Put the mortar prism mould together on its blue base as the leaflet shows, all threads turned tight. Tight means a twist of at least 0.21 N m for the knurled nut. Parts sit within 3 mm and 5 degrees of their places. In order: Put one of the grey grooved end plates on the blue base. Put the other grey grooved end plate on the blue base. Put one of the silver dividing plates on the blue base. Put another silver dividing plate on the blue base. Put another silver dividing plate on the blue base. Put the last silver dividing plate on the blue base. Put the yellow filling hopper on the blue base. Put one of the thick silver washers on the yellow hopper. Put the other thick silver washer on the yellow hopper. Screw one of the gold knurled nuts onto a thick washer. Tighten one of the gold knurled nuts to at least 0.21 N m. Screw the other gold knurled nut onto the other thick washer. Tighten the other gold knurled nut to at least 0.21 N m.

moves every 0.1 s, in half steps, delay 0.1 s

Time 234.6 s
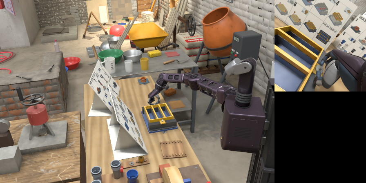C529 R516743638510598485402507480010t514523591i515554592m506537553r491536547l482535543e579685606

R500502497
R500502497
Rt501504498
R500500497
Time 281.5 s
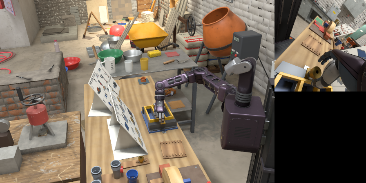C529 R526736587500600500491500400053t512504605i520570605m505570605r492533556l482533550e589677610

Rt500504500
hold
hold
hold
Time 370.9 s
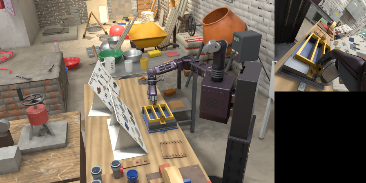C529 R516736638500600500497500400026t513518605i520557606m505557605r491534555l482533550e578678666

Rt500501500i500498499m501497500
R501500498t501513497i499491497m500495498l501500499
Rt502524492i498485495m500490495r500500498l501500498
Rt502524492
Rt503524492i498485495m500489495r500500498l501500498
Rr500500498l501500498
Rr500500498
R501498498500502500500i497486496m499489496r500500498l500500498
R501498498500518500500
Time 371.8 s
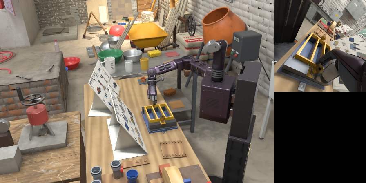C529 R516736638500600500497500400022t512520605i521554606m506555605r491534552l483533547e578678666

R501498498500534500500r500500498l500500498
R499498497500544500500t504525492i498484495m500488495r500500498
R499500497500546500500t506528490i497483494m500486494r500501498l500501498
R499500497500546500500t507530488i497482493m499485493r500501498e532488514
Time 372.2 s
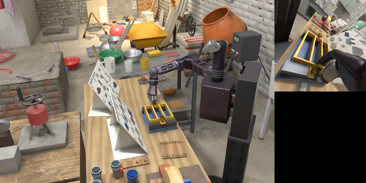C529 R516736638500600500478500402022t510521605i521554606m505556605r492534550l482533545e582678668

R499498497500544500500t508532487i496482493m499484493
R498498499500546500500r500501499l500501499
R498498499500546500500t509532487r500501499
R498500499500546500500
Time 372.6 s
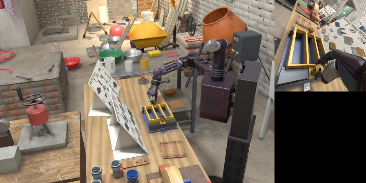C529 R516736638500600500446500416021t509520605i520554606m506555605r492535548l482534543e590675670

R500498500500542500500e521476504
R500498500500528500500t512533486
hold
hold
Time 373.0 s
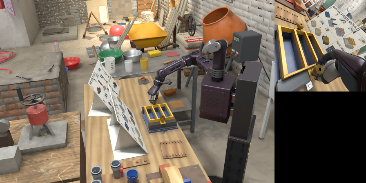C529 R516736638500600499428500430021t507521604i520554606m507556605r492536547l482535543e592672671

Rt515532486m498483492
hold
Rt508517495i499490497m498491496
Rt499500500i500499500m500500501
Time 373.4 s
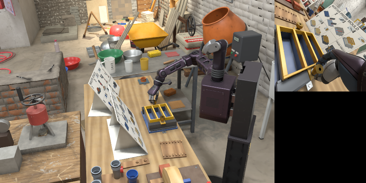C529 R516736638500600499428500431021t509521604i520554606m507556605r492536547l482535543e592672671

Rt499498500i500502500m501502500
Rt499497500i499504500m501504500
R501500498t501496500i499507499m500506499r500500501l500500501
Rt503498500i499506499m499505499r500499504l501498502
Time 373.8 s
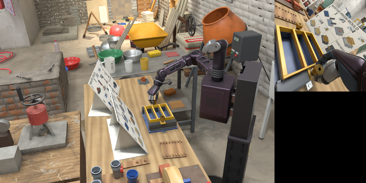C529 R516736638500600499428500431028t507518604i520558606m507559606r492536547l482535543e592672671

Rt504500500i500503499m499501499r500499503l500498504
Rt504502500m499499500r500499505l500499503
Ri500499500m499498500r500499504
Rr500499504l500500501
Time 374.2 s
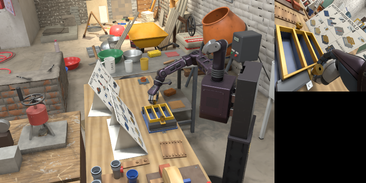C529 R516736638500600499428500431032t512517604i520562605m506562605r492534552l482533547e592672671

Rr500500502l500500501
Rl500500501
Rr500500501l501500501
Rt500505500i500496500m500496500l501500502
hold
Rt501500500i500495500m500496500
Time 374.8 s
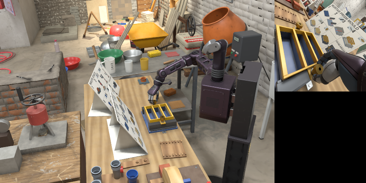C529 R516736638500600499428500431027t512519605i520559605m505559605r492534556l482533549e592672671

Rt500499500i500496500m500501500l500500501
Rt500501500i500499500m500499500
Rt501514497i499496499m500495498r500500499l500500499
Rt502525492i499491497m500489496r500500497l500500498
Ri499490497
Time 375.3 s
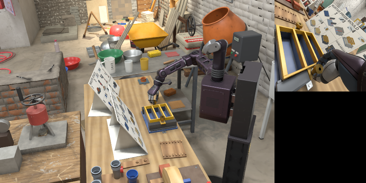C529 R516736638500600499428500431023t513520604i520556605m505557605r492534555l482533549e592672671

Ri499489497m499489496r500500497l501500498
Rt502522493l501500498
Rt502523493r500500498
Rt502524492m500489496r500500498l500500498
Rr500500498
Rt502525491i498489496m500488496r500500498l500500498
R499498497500506500500t502526490i498488496r500501498
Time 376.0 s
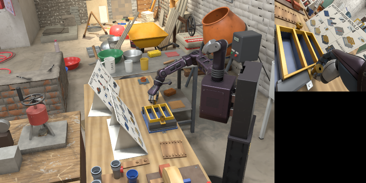C529 R516736638500600499428500431022t513521604i520555605m505557605r492533550l482533545e592672671

R499498497502518501500m500487495l500501499
R499498497502526501500t502527490l500501499
R499498497500528500500t503529489i498487496r499501499
R499500497500530500500m499486494l500501499
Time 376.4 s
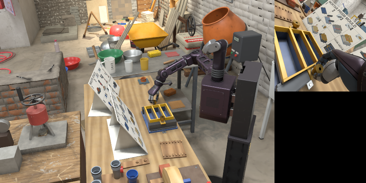C529 R516736638500600500420500441022t511521604i521555605m506557605r492534548l482534544e594670671

R498498499500530500500t506530488m499485494
R498498499500530500500r500501499
R497498498501530498500t509530488e506496502
R498498499503530499500
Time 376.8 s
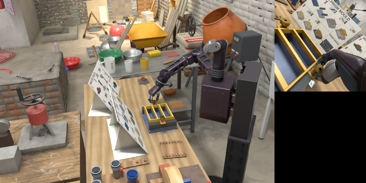C529 R516736638500600499410500456021t508522604i521554605m505557605r491535547l482535543e594667671

R497500501502530501500t512530487i497488495
R497500501500526500500
R497498501500520500500
R497498501501514498500t513530487m499485493
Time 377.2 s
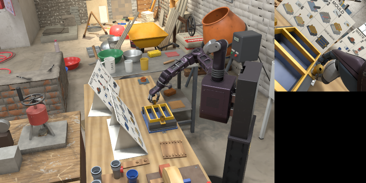C529 R516736638500600500404500474020t507522604i522553605m506557605r492536547l482535543e595668671

R497498501501512498500
R498498499501510498500t514530487i496487495
R498498499502510501500
R497498501502508501500
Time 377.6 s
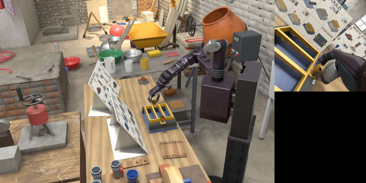C529 R516736638501600500402500481020t508522604i521553604m505557605r492536547l482535543e594668671

R497498501500506500500t515531487
hold
hold
Rt508517495i498493498m499492497
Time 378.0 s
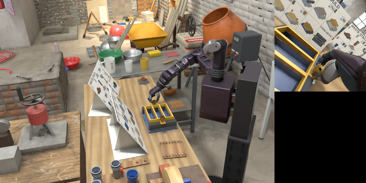C529 R516736638500600500401500485021t510521604i521554605m505556605r492536547l482535543e595669671

Rt499500500i500499500m500500501
Rt499498500i500502500m500502500
Rt500497500i500504500m500504500
Rt501491499i500510500m500510499r500500501l500500501
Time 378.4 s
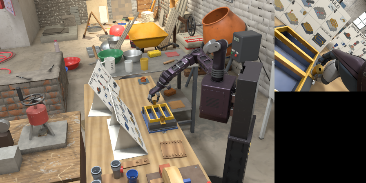C529 R516736638500600500401500485026t508518604i521556605m505558605r492536547l482535543e594669671

R501500498t503492500i499511500m500507500r500497503l501498502
Rt503496500i499506500r500498505l500498504
Rr500499503l500499503
R501492498t501502500r500500502
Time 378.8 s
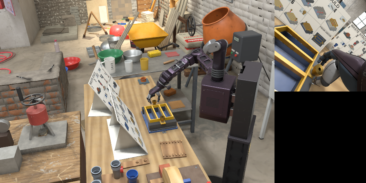C529 R516736638500600500401500485042t511511604i520566605m505565605r492533550l482533545e594669671

R502478497t501501500r500500502l500500501
R503458495l500500501
R506442494496502499500r500500502l500500501
R512436493487508498500r500500502l501500501
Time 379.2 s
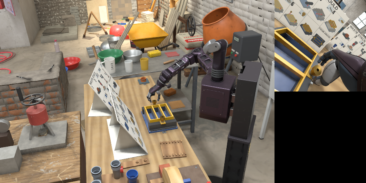C529 R516732638500600500401500485040t512513604i520565605m505566605r492533553l482533547e596667671

R520440492477514499500l501500501
R525444490472518498500l500500501
R527448489472518498500r500500501l500500502
R524452489474516500500e538494501
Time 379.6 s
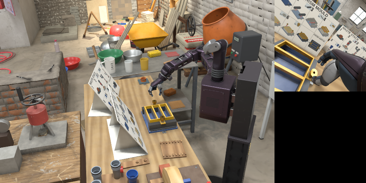C529 R520720637500599486400499494040t512512604i520565605m505566605r492533555l482533549e603664672

R521458490477516499500e538492501
R517464492481514500500
R514472493484510499500
R511480495489506498500
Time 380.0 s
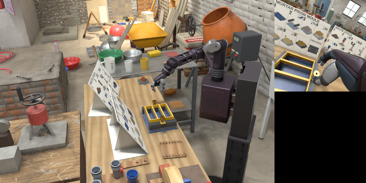C529 R524710634498595469400500506040t512512604i520565605m505566605r492533555l482533550e611663672

hold
hold
hold
hold
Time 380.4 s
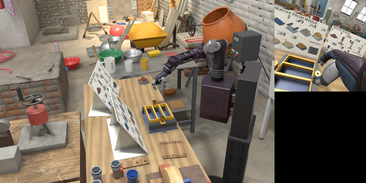C529 R525709634498594466400501508040t512512604i520565605m505566605r492533555l482533550e612663672

hold
hold
hold
hold
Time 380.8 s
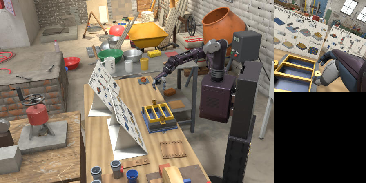C529 R525709634498594466400501508040t512512604i520565605m505566605r492533555l482533550e612663672

hold
hold
hold
hold
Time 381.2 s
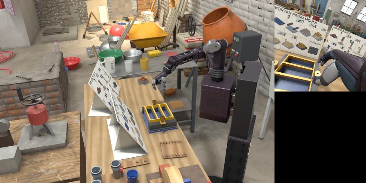C529 R525709634498594466400501508040t512512604i520565605m505566605r492533555l482533550e612663672

done
